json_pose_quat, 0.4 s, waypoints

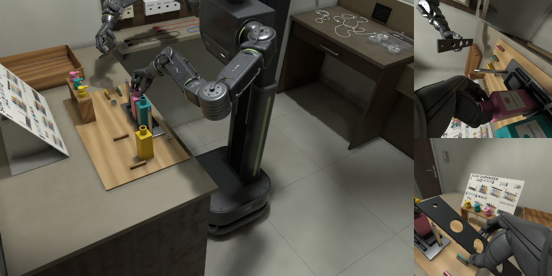R 463 -320 990, -10 57 -82, 98 18 0, 37, tips 14 12 104, 21 62 105, 6 61 105, -9 36 47, -18 35 43. L 459 -26 947, 57 14 -81, -24 97 -1, 17, tips 11 -22 104, 20 -51 105, 4 -52 105, -9 -36 47, -18 -35 43. Base. Camera 818 1045 1698, -41 -63 -66, -86 51 4
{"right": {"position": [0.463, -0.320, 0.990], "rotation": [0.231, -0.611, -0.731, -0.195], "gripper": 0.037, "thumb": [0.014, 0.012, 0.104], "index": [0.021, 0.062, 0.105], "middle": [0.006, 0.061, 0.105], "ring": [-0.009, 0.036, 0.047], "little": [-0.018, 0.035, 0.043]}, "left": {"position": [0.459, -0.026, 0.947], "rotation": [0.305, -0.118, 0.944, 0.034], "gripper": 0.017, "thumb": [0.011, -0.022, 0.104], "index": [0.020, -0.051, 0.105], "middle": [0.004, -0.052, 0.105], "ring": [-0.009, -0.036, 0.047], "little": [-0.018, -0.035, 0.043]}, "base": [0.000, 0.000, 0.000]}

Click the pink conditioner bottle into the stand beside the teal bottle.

{"right": {"gripper": 0.022, "thumb": [0.015, 0.036, 0.099], "index": [0.019, 0.051, 0.103], "middle": [0.005, 0.050, 0.101]}, "left": {"position": [0.459, -0.024, 0.953], "rotation": [0.303, -0.116, 0.945, 0.039], "gripper": 0.021, "thumb": [0.011, -0.020, 0.104], "index": [0.020, -0.053, 0.105], "middle": [0.004, -0.055, 0.105], "little": [-0.017, -0.034, 0.044]}}
